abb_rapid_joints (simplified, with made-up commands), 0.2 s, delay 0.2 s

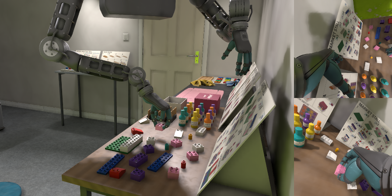R joints -1 27 -68 104 -16 -46 40, 242 23 57, 1 1 -100, 76 65 2, 25, tips 15 26 124, 24 67 125, 6 67 125, -10 40 61. L joints -18 53 2 139 47 -96 36, 302 306 308, -46 0 -89, -89 0 46, 96, tips 15 12 123, 21 -106 124, 4 -106 125, -13 -107 122. Torso joints 563. Base. Camera 1121 -364 390, -91 34 -22, 34 94 2
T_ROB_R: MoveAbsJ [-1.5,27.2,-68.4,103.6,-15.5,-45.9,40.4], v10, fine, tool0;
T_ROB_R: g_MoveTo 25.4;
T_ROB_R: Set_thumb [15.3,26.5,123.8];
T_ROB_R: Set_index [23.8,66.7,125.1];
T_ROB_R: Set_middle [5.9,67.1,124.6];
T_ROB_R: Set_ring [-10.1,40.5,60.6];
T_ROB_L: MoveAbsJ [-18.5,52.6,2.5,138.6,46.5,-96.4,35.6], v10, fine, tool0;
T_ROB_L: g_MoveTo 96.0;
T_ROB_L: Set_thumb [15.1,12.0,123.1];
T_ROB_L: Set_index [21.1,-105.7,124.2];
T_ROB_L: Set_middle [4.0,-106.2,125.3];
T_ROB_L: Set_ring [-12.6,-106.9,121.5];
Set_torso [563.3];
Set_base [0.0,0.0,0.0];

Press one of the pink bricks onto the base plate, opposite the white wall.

T_ROB_R: MoveAbsJ [1.9,45.6,-67.1,111.1,-4.8,-36.4,38.0], v400, fine, tool0;
T_ROB_R: g_MoveTo 10.4;
T_ROB_R: Set_thumb [19.1,58.0,111.4];
T_ROB_R: Set_index [21.5,49.0,119.0];
T_ROB_R: Set_middle [5.3,50.3,117.6];
T_ROB_R: Set_ring [-10.1,41.0,57.9];
T_ROB_L: MoveAbsJ [-18.5,52.6,2.4,138.6,46.5,-96.3,35.6], v10, fine, tool0;
Set_base [-0.1,0.1,0.0];
